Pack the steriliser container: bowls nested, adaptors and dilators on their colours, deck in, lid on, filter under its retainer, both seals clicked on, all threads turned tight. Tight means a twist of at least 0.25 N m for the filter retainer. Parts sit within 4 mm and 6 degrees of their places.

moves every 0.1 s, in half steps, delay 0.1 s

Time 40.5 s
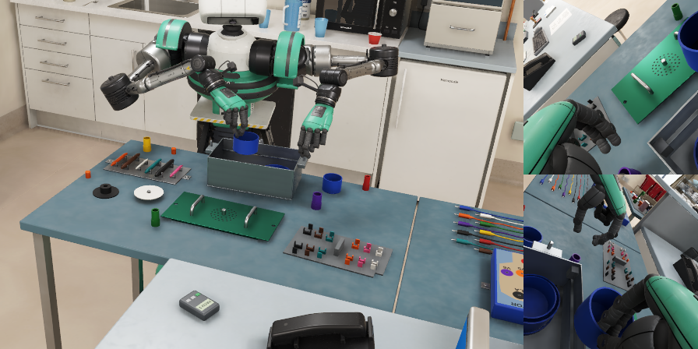C527 R500679672511599491578486439000t515540624i523553626m507553625r490542556l478542551e404672716 L547688656500600499545501589030t515476624i524430625m506431625r490460566l478461559e612643744

R590482546500478498500e557482474
R583504541500480498500
R556540529500486500500
R528572514500492500500
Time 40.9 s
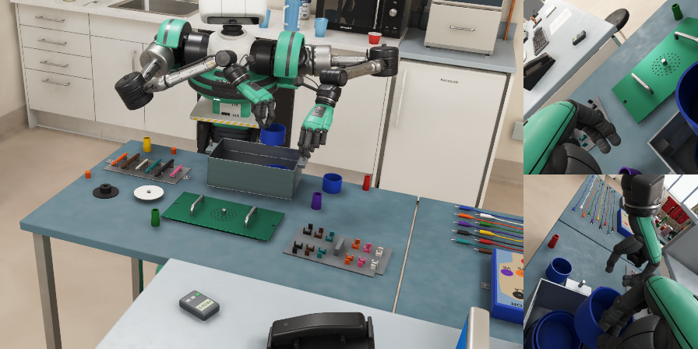C527 R517681680512599493586486450000t515540624i523553626m507553625r490542556l478542551e415671712 L547688656500600499545501589030t515476624i524430625m506431625r490460566l478461559e612643744

R509584505
R502580502
R500564502
R500546502
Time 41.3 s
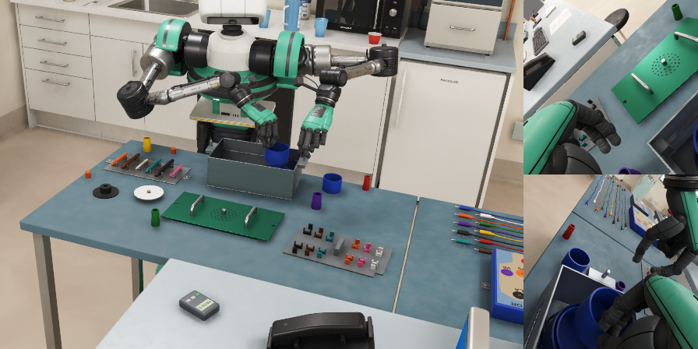C527 R518697681512599493586486452000t515540624i523553626m507553625r490542556l478542551e413679715 L547688656500600499545501589030t515476624i524430625m506431625r490460566l478461559e612643744

R500524500
hold
hold
hold
